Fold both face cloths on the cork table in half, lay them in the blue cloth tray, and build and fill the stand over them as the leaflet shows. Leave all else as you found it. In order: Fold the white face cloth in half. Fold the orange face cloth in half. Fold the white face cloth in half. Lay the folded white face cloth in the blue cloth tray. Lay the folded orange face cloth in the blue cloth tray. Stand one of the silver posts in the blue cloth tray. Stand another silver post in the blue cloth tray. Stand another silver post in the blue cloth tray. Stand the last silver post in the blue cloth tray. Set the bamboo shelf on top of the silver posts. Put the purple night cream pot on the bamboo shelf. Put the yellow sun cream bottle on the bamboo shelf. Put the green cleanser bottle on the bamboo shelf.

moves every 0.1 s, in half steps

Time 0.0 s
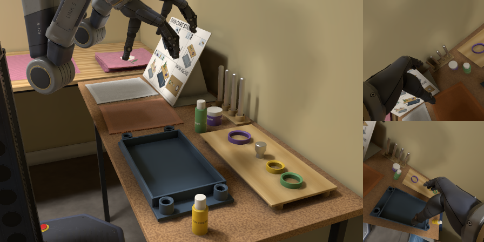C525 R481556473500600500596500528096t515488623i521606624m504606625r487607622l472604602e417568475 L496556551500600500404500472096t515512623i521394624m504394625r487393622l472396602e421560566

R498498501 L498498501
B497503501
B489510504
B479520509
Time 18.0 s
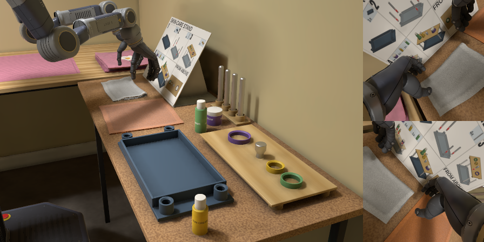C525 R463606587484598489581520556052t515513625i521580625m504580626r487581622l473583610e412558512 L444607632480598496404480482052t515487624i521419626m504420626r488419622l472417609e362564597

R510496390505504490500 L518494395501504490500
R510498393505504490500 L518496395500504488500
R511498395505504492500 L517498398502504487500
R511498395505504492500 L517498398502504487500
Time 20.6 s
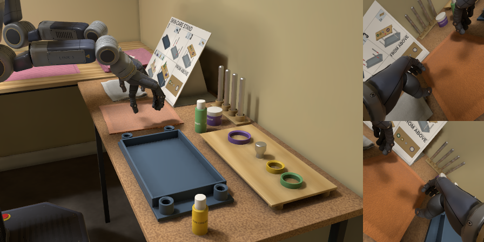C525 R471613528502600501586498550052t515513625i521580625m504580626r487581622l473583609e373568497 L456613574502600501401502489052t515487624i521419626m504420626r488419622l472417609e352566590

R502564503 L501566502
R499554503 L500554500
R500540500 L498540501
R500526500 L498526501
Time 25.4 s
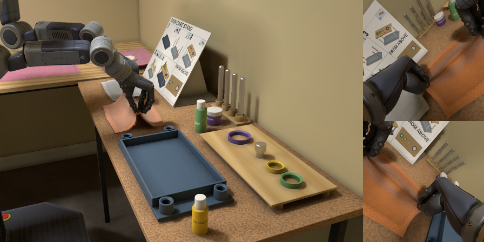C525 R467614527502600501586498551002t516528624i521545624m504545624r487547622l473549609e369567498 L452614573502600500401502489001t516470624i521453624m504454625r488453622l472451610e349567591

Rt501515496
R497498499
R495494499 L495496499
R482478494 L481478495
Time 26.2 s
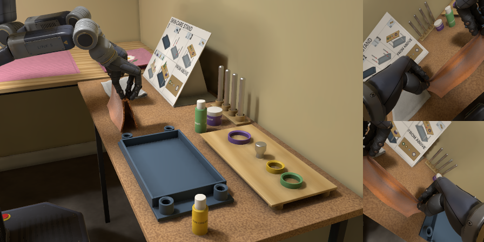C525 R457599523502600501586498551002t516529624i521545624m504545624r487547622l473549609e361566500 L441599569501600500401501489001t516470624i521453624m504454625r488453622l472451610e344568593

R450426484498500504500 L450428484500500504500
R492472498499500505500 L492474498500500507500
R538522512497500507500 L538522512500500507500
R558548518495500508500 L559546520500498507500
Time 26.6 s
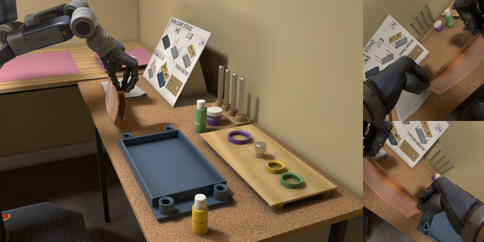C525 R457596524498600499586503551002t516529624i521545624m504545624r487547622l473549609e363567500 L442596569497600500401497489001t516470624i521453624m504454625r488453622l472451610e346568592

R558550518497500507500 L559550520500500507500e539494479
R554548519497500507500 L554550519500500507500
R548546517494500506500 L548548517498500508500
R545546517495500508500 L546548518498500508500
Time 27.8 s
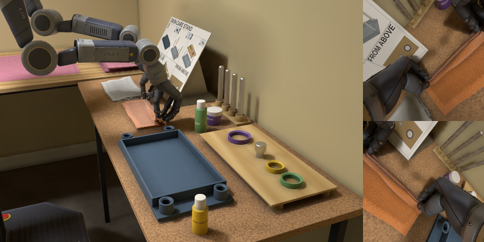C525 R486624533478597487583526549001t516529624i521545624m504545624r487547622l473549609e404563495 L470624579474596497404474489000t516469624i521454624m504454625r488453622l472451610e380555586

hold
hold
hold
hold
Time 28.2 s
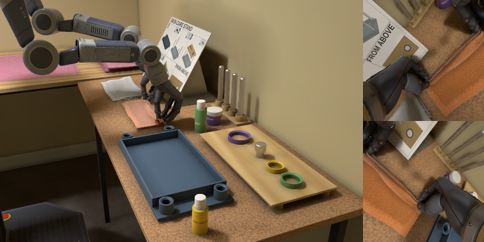C525 R485624533478597487583526549001t516529624i521545624m504545624r487547622l473549609e405563495 L470624579474597497404474489000t516470624i521454624m504454624r488453622l472451610e381554586

hold
R498496501m500498499 L498498501r500499500
R498494501t500510498i500501500m500505501r500506501l498506501 L498494501t500493498i500499500m500496501r499494500l499495500
R497492499t500500499i501515503m500512501r499514501l498514502 L497492502t500502500i500484503m500487501r499484501l499487501
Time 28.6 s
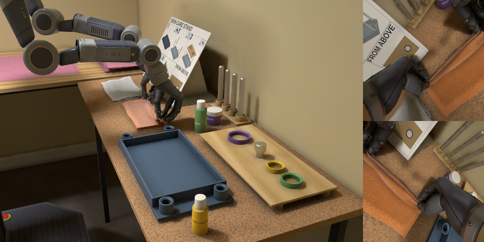C525 R486624533478597487583526549002t516530624i521547624m504547625r487549622l472552609e405563495 L470624579474597497404474489001t516469624i521452625m504452625r487450622l472449610e381554586

R497492499t499494500i500523502m500523501r499522501l499520501 L496492500t499508500i500479502m500477501r499477500l499475500
R498492501t500491500i500523501m500519500r500516500l501517500 L497492499t499511501i500478500l500481500
R497488502t500492501i500518499m500514500r501508499l502511499 L499488498t499508501m500486500r501489499l501491499
R497472502i500509498m500507500r501506499l501507499 L498472501t500503500i500494499l501496499
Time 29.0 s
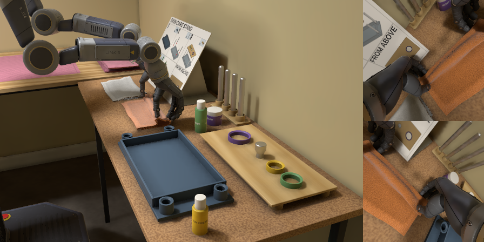C525 R485622533478597487583526549032t515523624i521571626m504569625r487567622l472571610e404563495 L470622579474597497404474489033t515478625i521429625m504431625r487429622l472429610e381554586

R497454502i500503499 L497452502
R493434511 L492436510r500499500
R488428526501498497500i500499500 L485430526501498497500
R477448554502496496500 L472448554500496496500
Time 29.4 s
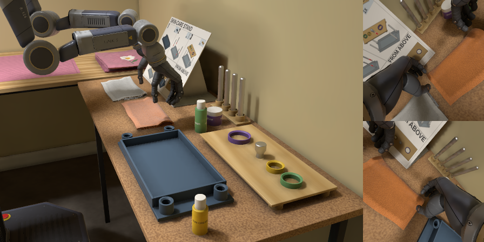C525 R484608537479597488583524550035t515522624i521572625m504571625r487572622l472574609e405563496 L468608583476597498404476488033t515478624i521429625m504429625r488428622l472426609e378556586

R466476582502496496500 L460474581500496496500
R459492598504496495500 L455494595501498495500
R458496600503496493500 L454498598500498493500
R459498598503496493500e507498515 L453498596500496493500
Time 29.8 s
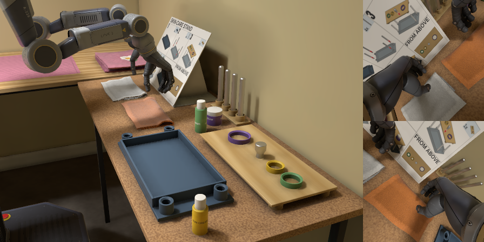C525 R476607558484598489583520553035t515522624i521571625m504571625r487572622l472574609e404563499 L459607603481598497403481486034t515478624i521429625m504429625r487428622l472426609e368562592

R461498597505496492500 L452498595503496493500
R461498594506496494500 L454500594503496493500
R460498595504496495500 L455500595500496493500
R461498597505496492500 L455498595500496493500
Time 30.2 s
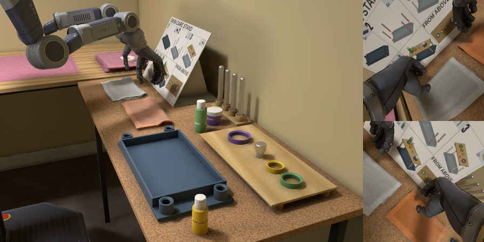C525 R468606579488599492582514556035t515522624i521571625m504571625r487572622l472574609e406562504 L450607624486599497403486483034t515478624i521429625m504429625r487428622l472426609e360565595

R462498596505496492500 L456498593501496495500
R464498587504498495500 L458498584501496495500
R469498575504498495500 L463498574501496495500
R476498557 L472498557501498495500
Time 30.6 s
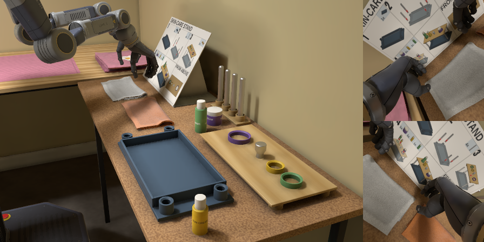C525 R461606597493600494581509558035t515522624i521571625m504571625r487572622l472574609e409560513 L442606641491600498403490480034t515478624i521429625m504429625r487428622l472426609e357566598

R481498538503498498500 L481498538
R490498518 L490498518
hold
hold
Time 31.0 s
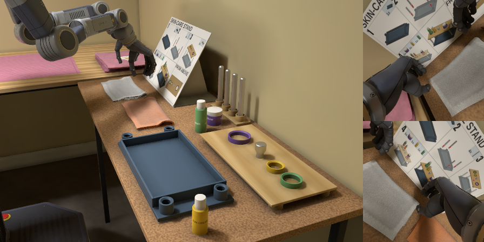C525 R460606601493600495581509558035t515522624i521571625m504571625r487572622l472574609e410558516 L440606645492600498402491480034t515478624i521429625m504429625r487428622l472426609e357566599

hold
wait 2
R498500497 L500500496
R500500496
hold
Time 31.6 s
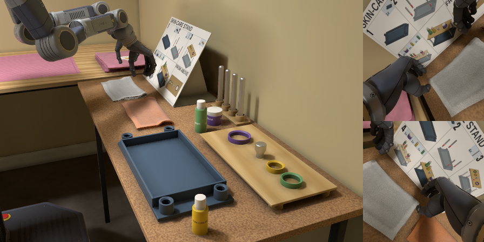C525 R460607601493600495581508558035t515522624i521571625m504571625r487572622l472574609e410559515 L440607645491600498402491480034t515478624i521429625m504429625r487428622l472426609e357566599

hold
hold
R502526499497500502500 L502524499499498503500
R504554500496500505500 L504554500499498505500
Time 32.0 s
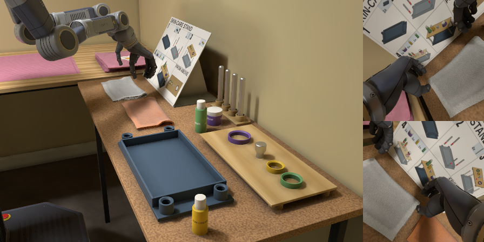C525 R460611600492599493581511558035t515522624i521571625m504571625r487572622l472574609e410558516 L440610645490599497403490479034t515478624i521429625m504429625r487428622l472426609e357566599

R505568501496500505500 L507570500499500505500
R505570501498500504500 L507570500500500504500
R503556501 L502556499e512496497
R501538497500500500500 L499538498
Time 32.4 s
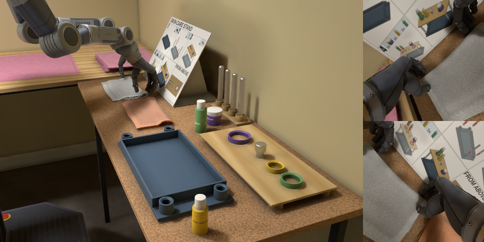C525 R461624601489599492580514558035t515522624i521571625m504571625r487572622l472574609e411557519 L442624645487599497403486479034t515478624i521429625m504429625r487428622l472426609e359565599

R499518498 L498518497
hold
R499498498
hold
Rt500504500i500497500m500496500r500496500l501495500 Lt500496500i500504500m500504500r500504500l500504500
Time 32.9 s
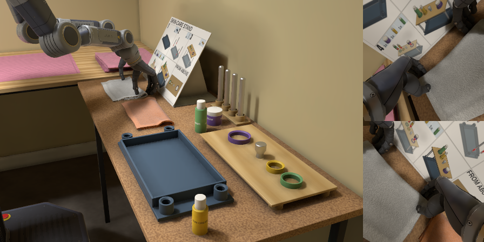C525 R461626601489599492580513558035t515522624i521571625m504571625r487572622l472574609e411557520 L442626645487599497403487479033t515478624i521429625m504429625r487428622l472426609e359565599

Rt500505500i500496500m500495500r500495500 L499498498501500502500i500505500m500505500r500505500l500505500
R498498497501500502500m500495500r500495500l500495500 Lt500496500m500505500r500505500l500505500
Rt500504500i500496500m500495500r500495500l500495500 L500498500t500496500i500505500m500505500r500505500l501505500
Rt500504500i500496500m500495500r500495500l500495500 Lt500496500i500505500m500505500r500505500l501505500
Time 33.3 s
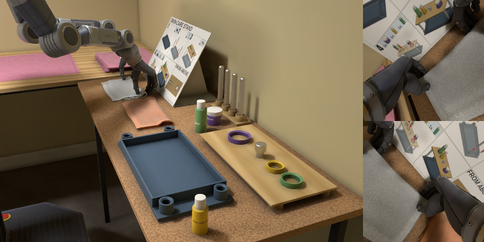C525 R461626601489599492580514558024t516527624i521566625m504565625r487565622l472567609e411557520 L442626645486599498403486479023t515473624i521435625m504435625r487435622l472433609e360565599

Rt499504500i500496500m500495500r500495500l500495500 Lt500496500i500505500m500505500r500505500l500505500
Rt499505500i500496500m500495500r500495500l500495500 Lt500496500i500505500m500506500r500505500l500505500
Rt500505500i500496500m500495500r500495500l500495500 Lt500496500i500505500m500506500r500505500l500505500
Rt500505500i500496500m500495500r500495500l500495500 Lt500496500i500505500m500506500r500505500l500505500
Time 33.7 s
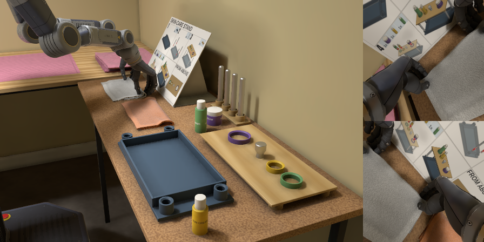C525 R461626601489599492580514558015t515531625i521562625m504560625r487560622l472562609e411557520 L442626645486599498403486479013t515469624i521440626m504441626r487440622l472438609e360565599

Rt500505500i500496500m500495500r500495500l500495500 Lt500496500i500505500m500506500r500505500l500505500
Rt500505500i500496500m500495500r500495500l500495500 Lt500495500i500506500m500506500r500505500l500505500
Rt500506500i500496500m500495500r500495500l500495500 Lt500495500i500506500m500506500r500505500l500505500
Rt500506499i500495500m500494499r500495500l500495500 Lt500495500i500506500m500506500r500505500l500505500
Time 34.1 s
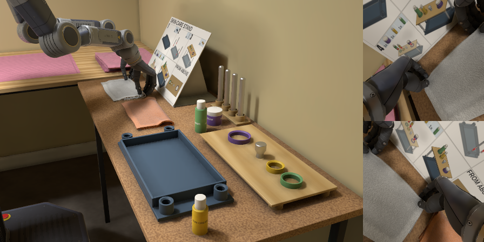C525 R461626601489599492580514558005t515535625i521557625m504554626r487553622l472555609e411557520 L442626645486599498403486479003t515465625i521446626m504448626r487447622l472445609e360565599

Rt500507499i500495500m500494499r500494500l500495500 Lt500494500i500507499m500506499r500505500l500505500
R497498499t500508499i500494500m500493499r500494500l501494500 L496498498t500493499r500506500l500505500
R491484496501500497500t500503499i500494499m500493499 L490486495501500497500t500494498
R482470490503500493500i500493499m501497499 L482470490500500493500t500487496i499507497m501505497
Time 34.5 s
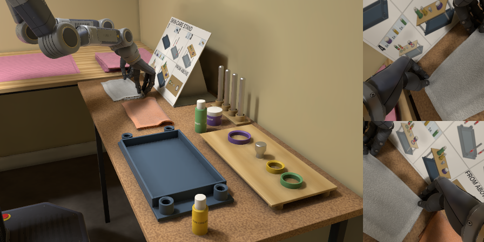C525 R460623601490599493580512558003t515535626i521553626m503551627r487547622l473549609e411557519 L441624645488599498403488479001t515466626i522449626m503451626r487453622l472451609e359565598

R476460487506500491500t500509498i500496499m501496498 L476456487501500490500t501482494i499509496m501506497
R473454486506500491500t501515496i499494498m501495497 L471452487503500489500t501480493i498510496m501506497
R473454486505500492500t501520494i499492497m500493497 L474456488502500492500
R479462489504500495500t501521493i499491496m500493496 L479464489500500493500
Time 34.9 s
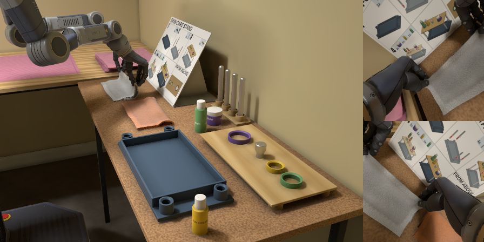C525 R455614598496600497581505559001t515536626i521553626m503552627r487547622l473548609e405562512 L435614642495600499402495479000t515465625i520450625m503452626r487453622l472451609e350567596

R489478493502500496500 L490478495
hold
hold
hold
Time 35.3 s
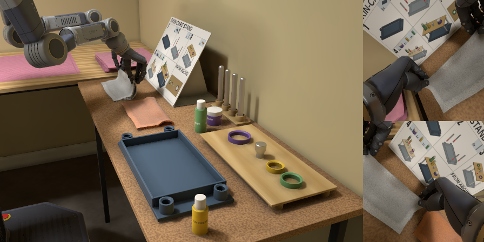C525 R454612598497600498581504559000t515537625i521554626m503552627r487547622l473548609e403563511 L435613642496600499402496479000t515465625i520450625m503452626r487453622l472451609e348567595

hold
hold
R508514505495500508500 L507512503500500507500
R518530510491500515500 L517528508498500515500
R527540514487498517500e552466543 L526540512495500522500
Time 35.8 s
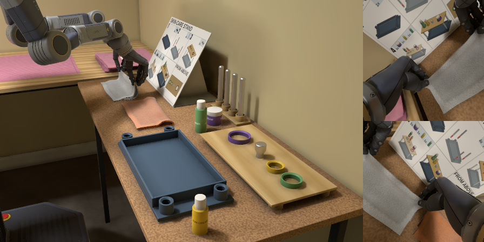C525 R456616599492599494581510558000t515537625i521554626m503552627r487547622l473548609e407560514 L436616643491600498403490479000t515465625i520450625m503452626r487453622l472451609e352567597

R529542513485498518500 L529542513496500524500
R525536510489500516500 L524536509498500520500
R517526508493500511500 L518526506498500515500
R507512503497500507500 L508512502
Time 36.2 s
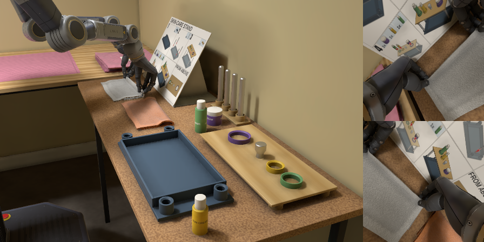C525 R461624601480597485578525557000t515537625i521554626m503552627r487547622l473548609e415552524 L441624645475597495405475479000t515465625i520450625m503452626r487453622l472451609e365563601

Lt502480494
hold
hold
R501500497
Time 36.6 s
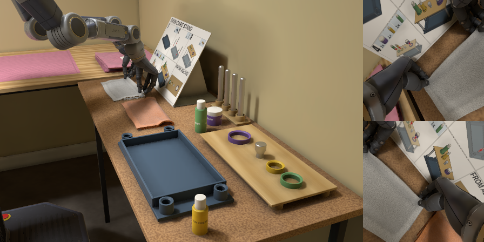C525 R461624601479597485578526557000t515537625i521553626m503552627r487547622l473548609e416552525 L442624645475597495406474479000t515465626i520450625m503452626r487453622l472451609e366563601

Rt501519494r500501500l500501500 Lt502481494i500509497r500499500
R499496498t501511496i499497498m501499498r500506501l499506501 L499496498t501488496i501502499m501499499r499494501l499494501
R498494497t500496499i500509500m501511500r499516501l497515501 L499494498t501502498i501488502m501489499r499484501l498486501
R498492497t500486499i500514499m501516499r499523500l499521500 L497494499t500512499i500481500m500476501r500477500l499478500
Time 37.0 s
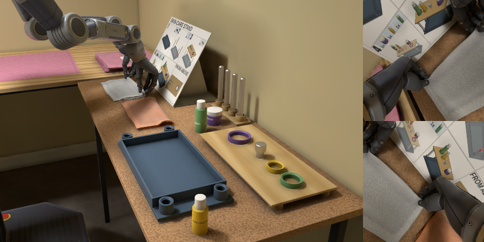C525 R461624601479597485578526557003t516538625i521556626m503555626r487552623l472554610e416552525 L442624645475597495406474479001t515465625i521449626m504449626r487448623l471446610e366563601

R499492498t499483499i500517499m501514498r500518499 L497492499t500514499i500478499m500480499r500482499l501483500
R499492498m500512499r501511499 L499492498m500486500r501489499l501490499
R497488499t500495500i500506500m500506500l501506499 L499488498t500505500i500493499m500496499l502495499
R496472498t500499500i500501500 L498472497r501498500
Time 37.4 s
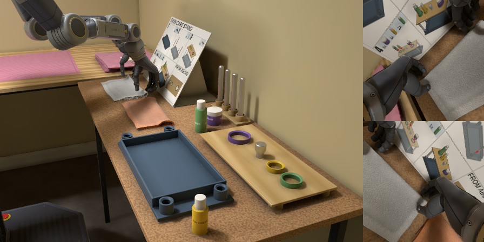C525 R461622601479597485578526557035t515522624i521572625m504571625r487571622l472571609e416552524 L442622645475597495406474479035t515478624i521428625m504428625r487429622l472429609e366563601

R492458495r500501500 L491458494r500499500
R466464483498500501500 L465464481i500501500l500499500
R435478470497500502500 L435478470499500503500
R412492460498500504500 L413492462499500505500
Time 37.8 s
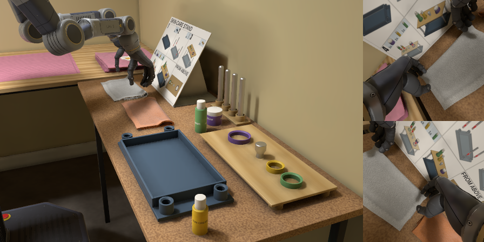C525 R455616598478596484578527557035t515522624i521572625m504572625r487572622l472574609e412556519 L435615642474596495406474479035t515478624i521429625m504428625r487428622l472426609e359565598

R406500457498500504500 L408500458499500505500
R412504460498500504500 L414506459499500505500
R424506464498500504500 L424506464
R444506473 L442504474498500504500
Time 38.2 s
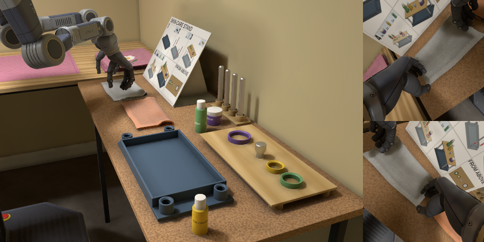C525 R436616589476596483577529556035t515522624i521572625m504572625r487572622l472574609e400564509 L416616634471596495407471480034t515478624i521429625m504428625r487428622l472426609e340568594

R461504482497500502500 L459502483
R479500489 L479502489
R492500495
hold
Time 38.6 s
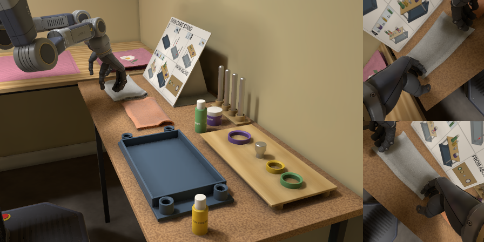C525 R430616587475595482577531556035t515522624i521572625m504572625r487572622l472574609e397565507 L411617631470595494407470480034t515478624i521429625m504428625r487428622l472426609e335568593

hold
R493520500 L498518497
R488538500 L499538494
R488542500 L499542494
